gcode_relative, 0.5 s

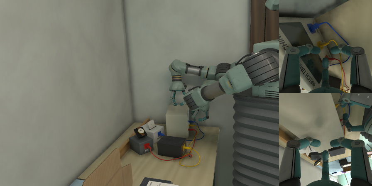R 616 -26 184, -14 20 -97, -89 41 21, 29, tips 0 -23 133, 19 11 133, -19 11 133. L 542 -105 85, 41 6 -91, -71 -60 -36, 30, tips 0 23 133, 20 -12 132, -20 -12 132. Base. Camera -282 1076 625, 73 -65 -24, -68 -73 -8

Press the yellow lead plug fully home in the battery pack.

T1 G91 G1 X-21.7 Y56.9 Z8.1 A1.6 B-3.8 C8.3 S90.6
T1 M100 (thumb) 0.0 -34.7 14.3
T1 M100 (index) 31.0 17.6 14.1
T1 M100 (middle) -30.2 17.5 14.1
T2 G91 G1 X-42.3 Y69.6 Z4.2 A-0.2 B1.1 C-3.3 S30.0
